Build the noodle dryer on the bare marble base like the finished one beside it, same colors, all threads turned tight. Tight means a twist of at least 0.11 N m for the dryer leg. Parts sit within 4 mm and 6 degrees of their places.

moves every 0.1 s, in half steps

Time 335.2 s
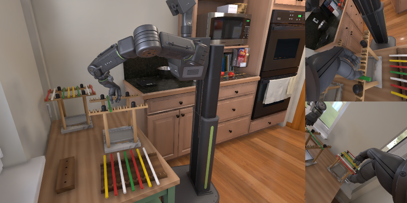C521 R448532598470592476428461443039t512513605i520564606m505565606r492534556l482533550e539537643 L448579462494599488448487416021t512478604i520444605m506444605r491466554l482467548e498505412

L557514422507416496500r500500501e611540398
L561524430509418498500
L562530434507418499500e623536425
L566536442507418502500e627540437
L565540447507418502500e629544448
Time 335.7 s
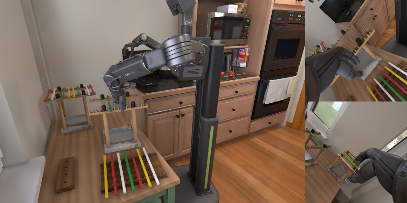C521 R448532598470592476428461443039t512513605i520564606m505565606r492534556l482533550e539536643 L462584445502600493514493401022t512478604i520444605m506444605r491466555l481467549e524513393

L566544452507418502500e627542461
L566548454507418502500e626540472
L566552457507418505500
L564556461505418506500
L563562463505418506500
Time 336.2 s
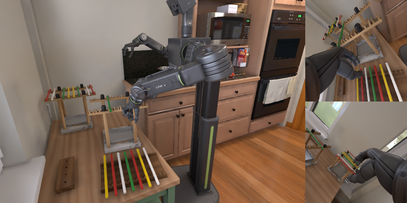C521 R448532598470592476428461443039t512513605i520564606m505565606r492534556l482533550e539537643 L476595435501600499569498428022t512478604i520444605m506444605r491466555l481467549e552522387

L561568461502418506500
L558574464502418506500
L555578466501420507500
L549586469501422507500
L544594471499422508500
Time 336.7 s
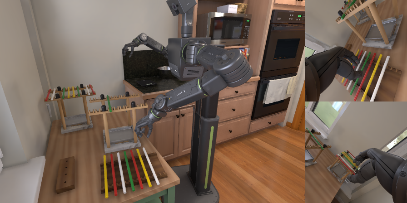C521 R448532598470592476428461443039t512513605i520564606m505565606r492534556l482533550e538536643 L489612427498600500598502481022t512478604i520444605m506444605r491466555l481467549e564526388

L533604477499424511500e418528499
L523608483499430511500e415558504
L515598493501448510500
L509580498500468506500
L504548499498484504500
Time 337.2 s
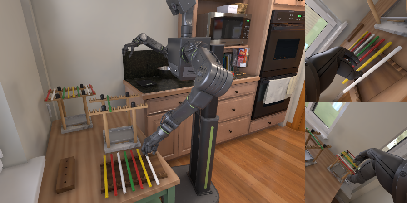C521 R448532598470592476428461443039t512513605i520564606m505565606r492534556l482533550e539536643 L494632423493600498597507525022t512478604i520444605m506444605r491466555l481467549e549536389

hold
hold
hold
hold
L500500500
L500506500
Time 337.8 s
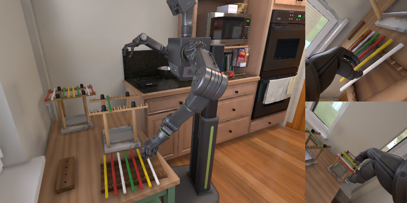C521 R448532598470592476428461443039t512513605i520564606m505565606r492534556l482533550e539536643 L494637424492600497595508529022t512478604i520444605m506444605r491466555l481467549e547538390

L500516500
L500530500
L500542500
L500546500
L500542500
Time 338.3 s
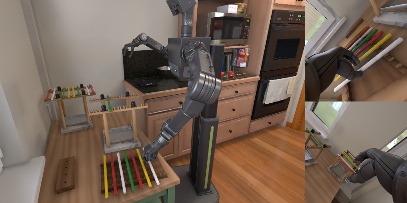C521 R448532598470592476428461443039t512513605i520564606m505565606r492534556l482533550e539536643 L494644424492600497595508529022t512478604i520444605m506444605r491466555l481467549e543542391

L502532499
L502518499
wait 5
L500498500
hold
hold
hold
L501500502t500496500i500504500m500504500l501501501
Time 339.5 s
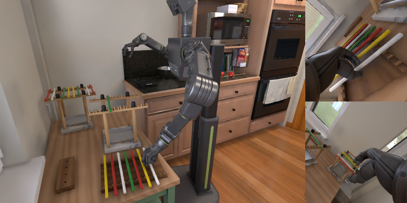C521 R448532598470592476428461443039t512513605i520564606m505565606r492534556l482533550e539536643 L494648423492600497595508529022t512478604i520444605m506444605r491466555l481467549e541545392

L503502500t500495500
Li500505500m500504500
Lt500496500i500505500m500504500
Lt500496500i500505500m500504500
Lt500496500i500505500m500504500
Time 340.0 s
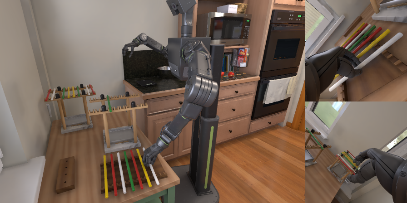C521 R448532598470592476428461443039t512513605i520564606m505565606r492534556l482533550e539536643 L494648423492600497595508529011t513473605i520450606m506449605r491466555l482468550e541545392

Lt500501500i500500499m500505500
L500496500t501494498i499503499m499502499
L501482502t501488496i499505498m499503498r500500498l500500498
L501462502t502482494i499507498m499504497l501500498
L502434499502500499500t501484495i499508497m500506497r500500498l501500498
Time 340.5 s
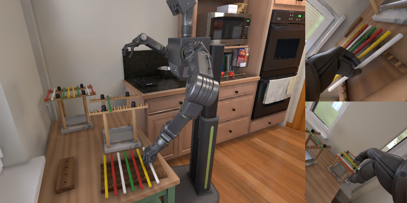C521 R448532598470592476428461443039t512513605i520564606m505565606r492534556l482533550e539536643 L494645424492600497595508529008t513471604i520451605m505451605r491466554l482468549e542544392

L499410498r500500498l501500498
L482384491502500496500r500500498
L466366484500500494500r500500498l500500498
L451356476502500493500
L445354473502500493500m499507497r500500498l500500498
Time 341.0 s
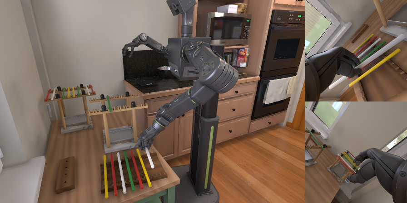C521 R448532598470592476428461443039t512513605i520564606m505565606r492534556l482533550e539536643 L489620421496600498595505530007t512471604i520452605m506451605r492466551l482467546e555530388

L440354472505500493500
L439354471504500492500
L437354472504500492500t502485495r500499498l500499499
L437356478504500492500
L428364495504500492500
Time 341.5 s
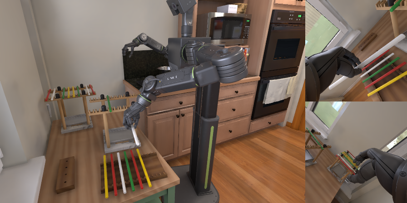C521 R448532598470592476428461443039t512513605i520564606m505565606r492534556l482533550e539536643 L475589415502600500595499530007t512471604i520452605m505451605r492465549l482467544e561522388

L419374519504500492500
Re500502500 L409396553504500492500r500499499l500499499e383484502
L402420583504500492500
L402446607502500490500
L408466623502500490500e340462544
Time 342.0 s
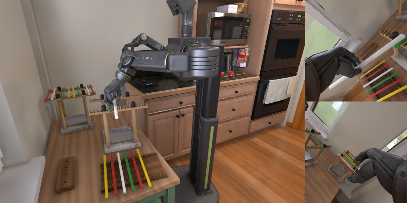C521 R448532598470592476428461443039t512513605i520564606m505565606r492534556l482533550e539536643 L457568424508600503595492530007t512471604i520452605m505451605r492465548l482466543e536519389

L410480632504500492500e343442562
L412488632502500493500e351420581
L412494632502498493500e360422598
L413502629500498494500e369444611
L411512630502498496500
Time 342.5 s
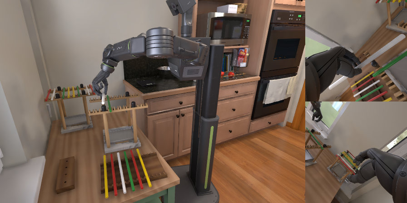C521 R448532598470592476428461443039t512513605i520564606m505565606r492534556l482533550e539536643 L437565452515599504594484530007t512471604i520452605m505451605r492465548l482465543e504505407

L413526626503500495500
L422548616
L435566597503500497500
L458572565e453544571
L477564535e474536543
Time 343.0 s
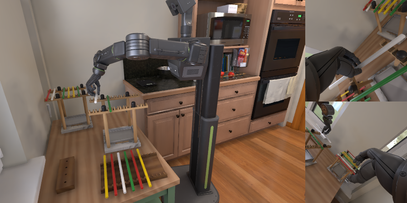C521 R448532598470592476428461443039t512513605i520564606m505565606r492534556l482533550e539537643 L418575479520598505593480530007t512471604i520452605m505451605r492465548l482465543e485510430

L495542512e487520522
L501522502e495516507
L503506497e500506500
hold
hold
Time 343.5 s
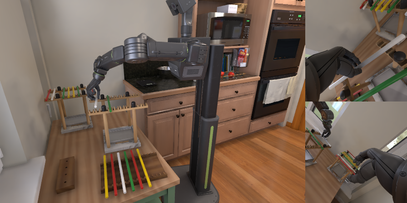C521 R448532598470592476428461443039t512513605i520564606m505565606r492534556l482533550e539536643 L417580481519598505593480530007t512471604i520452605m505451605r492465548l482465543e483513432

L503510497500496500500t503485495i498508497r499499499l500499500
L504522499500494500500
L504532499500492500500
L503534497
L503532497500496500500
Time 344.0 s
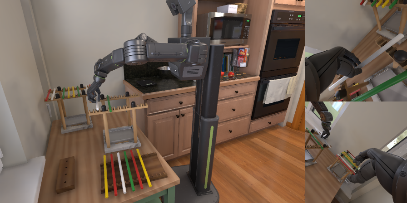C521 R448532598470592476428461443039t512513605i520564606m505565606r492534556l482533550e539536643 L418584481519598506592480534007t513471604i520452605m505451605r491464547l481465543e483516433

L503528497
L504518499
hold
hold
hold
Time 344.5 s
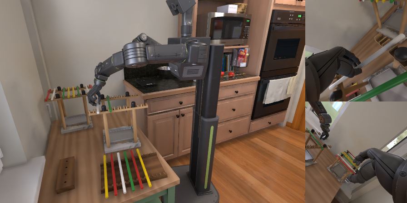C521 R448532598470592476428461443039t512513605i520564606m505565606r492534556l482533550e539536643 L418589481519598506592480535007t512471604i520452605m505451605r491464547l481465543e482518434

Lt501492498i499504499m500503499
L502498499t499500500i500501500m500501500
Lt500501500i500499500m500499500
L503496497t500501500i500498500m500498500
L503482497t501501500i500497500m500497500
L506466495t501502500i500497500m500497500
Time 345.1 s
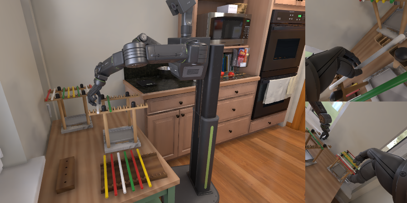C521 R448532598470592476428461443039t512513605i520564606m505565606r492534556l482533550e539536643 L418588481519598506592480535012t512473605i520449605m505449605r491464547l481465543e482518434

L517448480500500503500t500505500i500495500m500496500r500502502l501502502e515464474
L536440459t500504500m500496500r500501502l500501502
L559442427500502506500i500497500r500502505l500502504
L579452402498502507500r500500504l500500503
L592464386498502507500r500500503l501500502e590474387
